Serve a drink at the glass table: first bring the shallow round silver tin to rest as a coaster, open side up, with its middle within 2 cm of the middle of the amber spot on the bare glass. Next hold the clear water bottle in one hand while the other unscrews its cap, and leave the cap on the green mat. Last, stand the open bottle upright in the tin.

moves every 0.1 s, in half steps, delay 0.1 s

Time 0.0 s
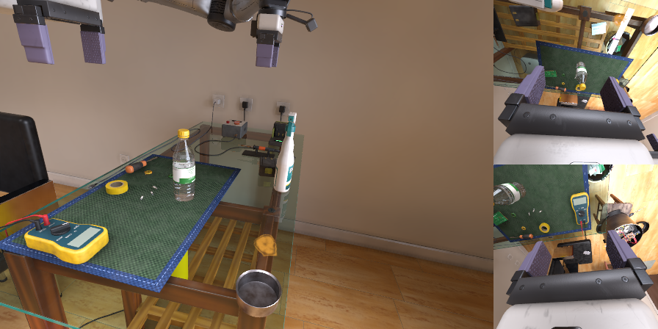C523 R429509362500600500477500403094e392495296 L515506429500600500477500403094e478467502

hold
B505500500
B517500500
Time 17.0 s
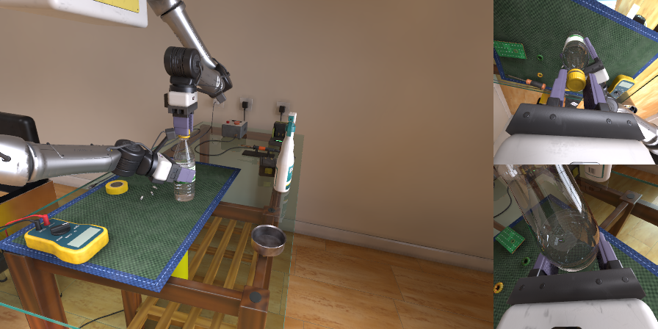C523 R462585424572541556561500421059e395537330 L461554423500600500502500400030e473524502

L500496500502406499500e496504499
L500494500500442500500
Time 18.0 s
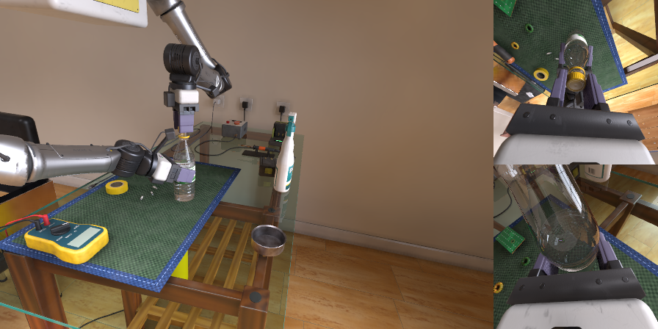C523 R462585424572540556561500421059e395537330 L460552423500600500554500416030e473525501

L519470538500514500500e557444534
L533484568500520500500e546430577
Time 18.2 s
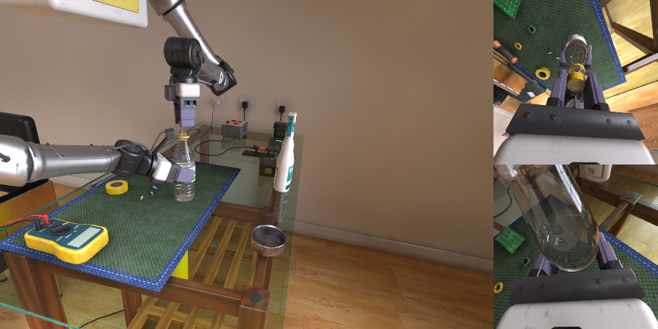C523 R462585424572541556561500421059e395537330 L461547424500600499552499414030e477522501

L545494589501524502500
L546504593501526502500
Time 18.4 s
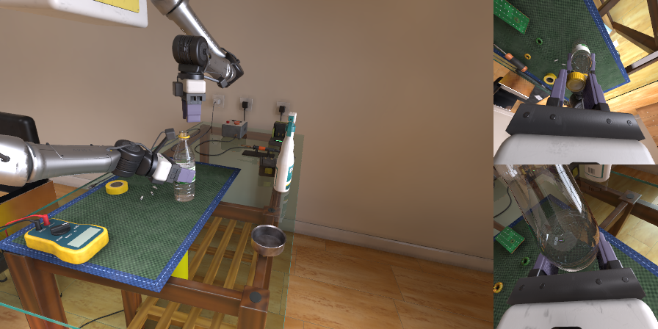C523 R462585424572541556561500421059e395537330 L466546433500600499544499410030e483514509

L543524590500526500500
L540546578500526500500
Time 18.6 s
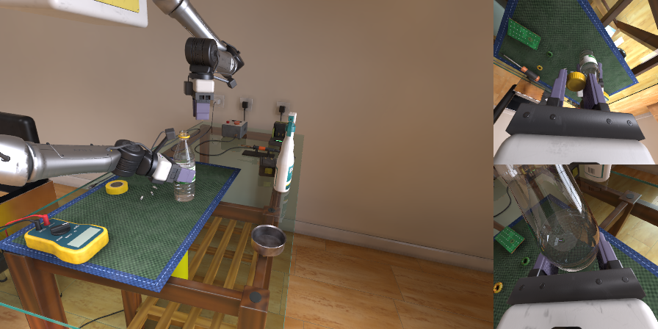C523 R462585424572541556561500421059e395537330 L470547443500600500535500406030e482507522

L530572558500528500500
L518592537500528500500
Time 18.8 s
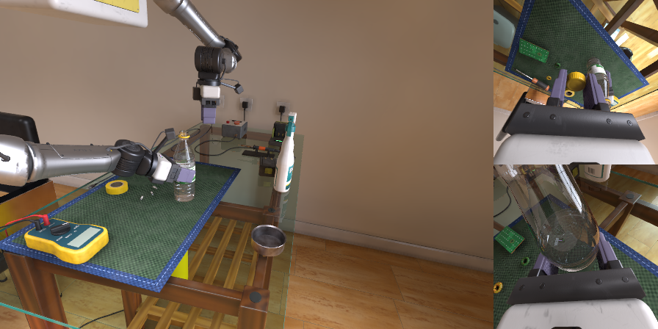C523 R462585424572541556561500421059e395537330 L475553451500600500525500403030e479501531

L507602517499526498500
L501604504499526498500
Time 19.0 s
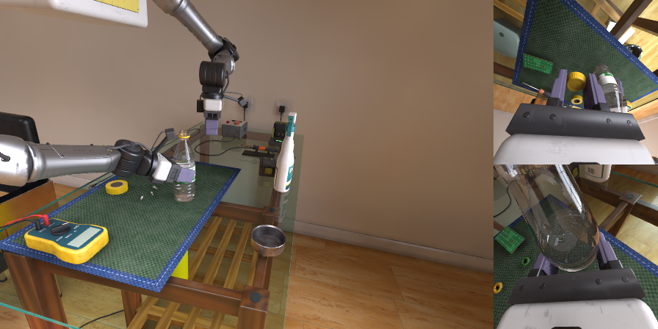C523 R462585424572541556561500421059e395537330 L476564455499600500515500401030e477501535

L500606500500526500500
L500604500500526500500
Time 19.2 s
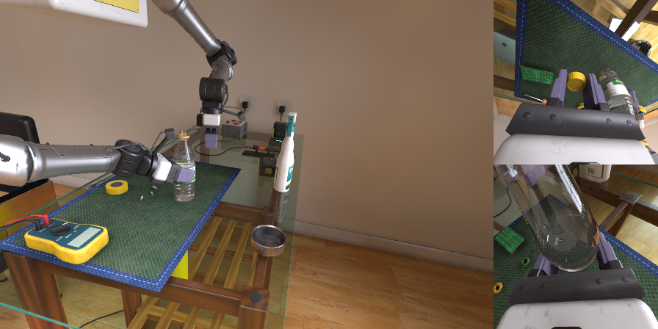C523 R462585424572541556561500421059e395537330 L476576455500600500505500400030e475504533

L500600500500524500500
L500594500500520500500e496528470
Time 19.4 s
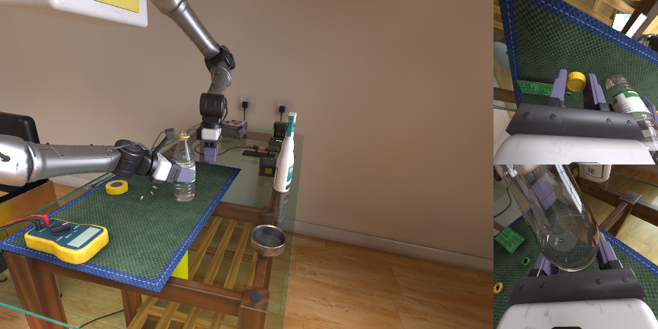C523 R462585424572541556561500421059e395537330 L476588455500600500495500400030e473508531

L500576500499512498500e497522474
L501554502
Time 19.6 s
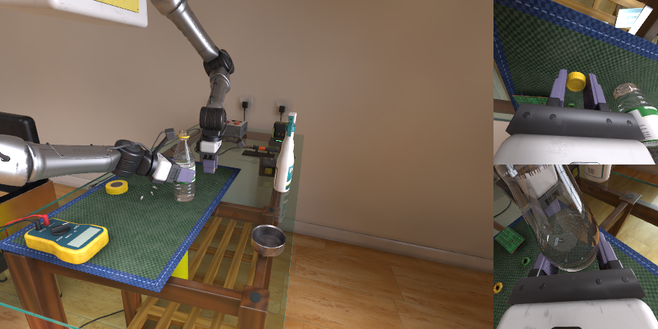C523 R462585424572541556561500421059e395537330 L476598455500600500488500401030e473511527

L501536502
L501526502
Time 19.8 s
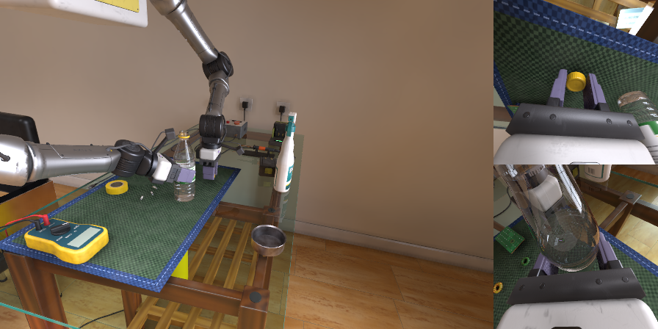C523 R462585424572541556561500421059e395537331 L476603455500600500487500401030e472513525

hold
L500504500
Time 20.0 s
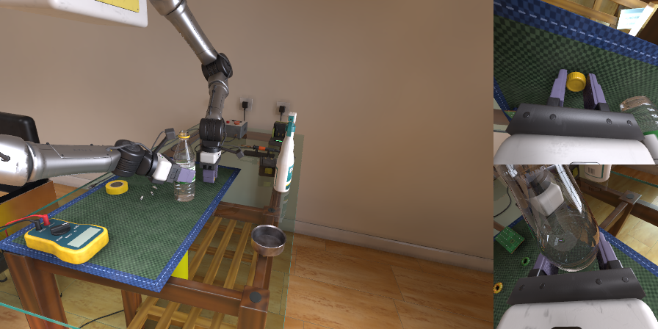C523 R462585424572541556561500421059e395537330 L476606455500600500487500401030e472515524

L500500500
hold
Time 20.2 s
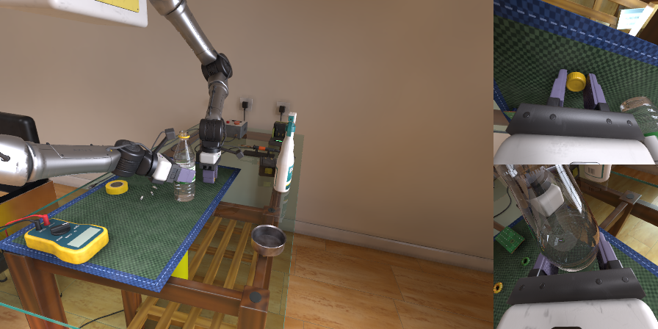C523 R462585424572541556561500421059e395537330 L476606455500600500487500401030e471515523

L500500500501500502516
hold
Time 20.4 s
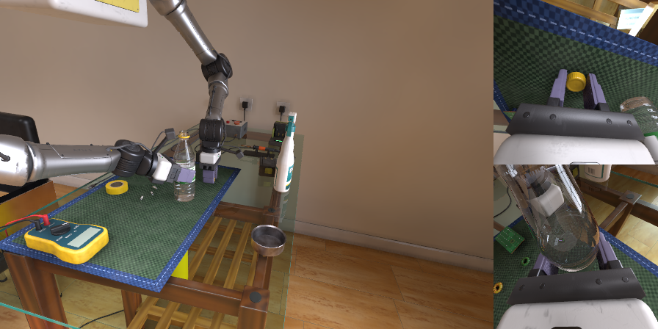C523 R462585424572541556561500421059e395537330 L476606455500600500487500401030e471515523

hold
hold
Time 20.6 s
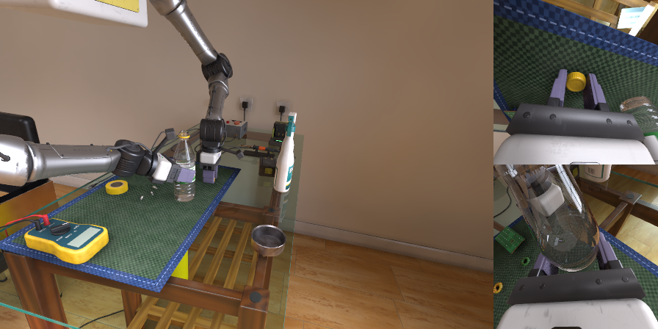C523 R462585424572541556561500421059e395537330 L476606455500600500487500401030e472515523

hold
hold
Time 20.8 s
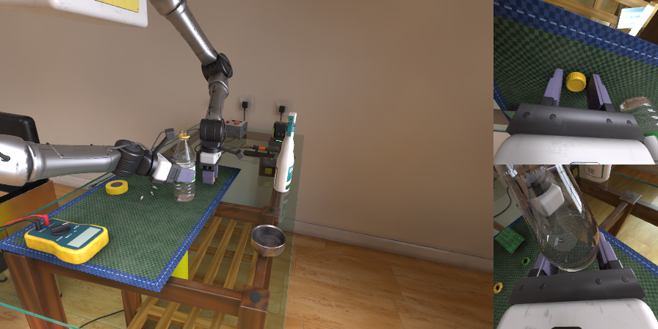C523 R462585424572541556561500421059e395537330 L476606455500600500487500401046e472515523

L500498500
L500484500
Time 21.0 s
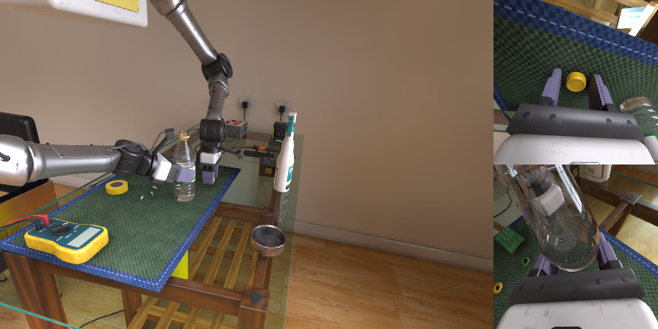C523 R462585424572541556561500421059e395537330 L476606455500600500487500401046e472515523

L502464501
L503444505
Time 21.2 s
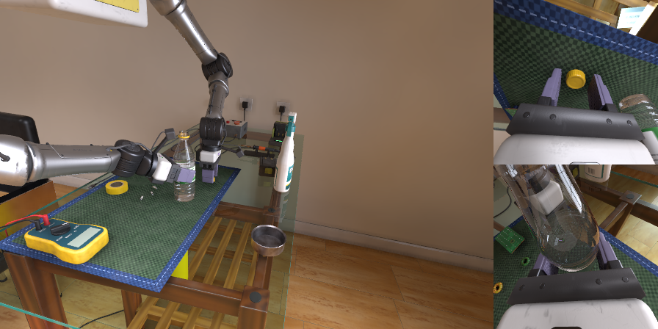C523 R462585424572541556561500421059e395537331 L476603455500600500487500401046e472514524

L505430509
L509420516e514458538
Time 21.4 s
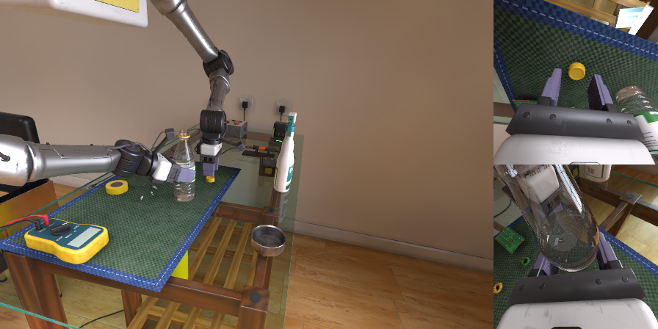C523 R462585424572541556561500421059e395537330 L476596455500600500487500401046e472512526

L513416524e515450541
L514422527e511452541
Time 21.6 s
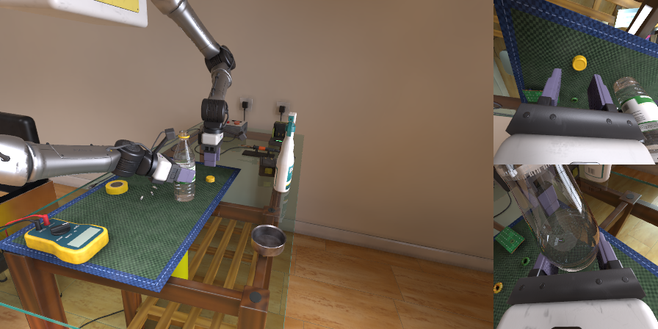C523 R462585424572541556561500421059e395537330 L477587457500600500487500401046e474508530

L511434526500502500500
L509452518
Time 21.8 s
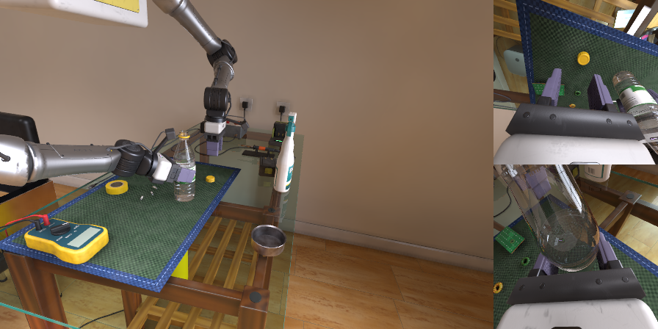C523 R463585424572541556561500421059e395537330 L479579460500600500487500401046e475502535

L507468511500500500500
L503484505
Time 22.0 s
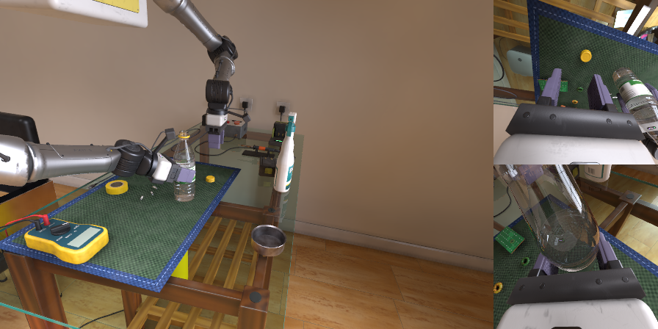C523 R462585424572541556561500421059e395537330 L480574462500600500487500401046e475499538

hold
hold
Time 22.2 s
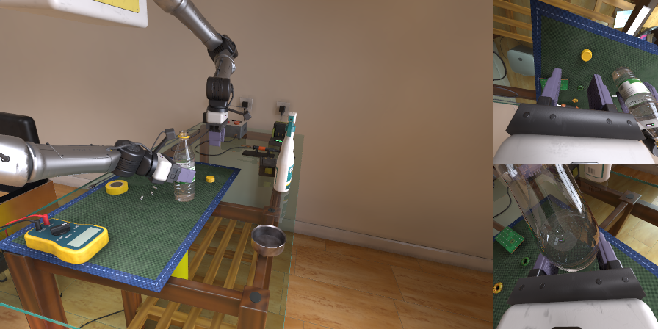C523 R462585424572541556561500421059e395537330 L480573463500600500487500401046e475498539

hold
R500488500
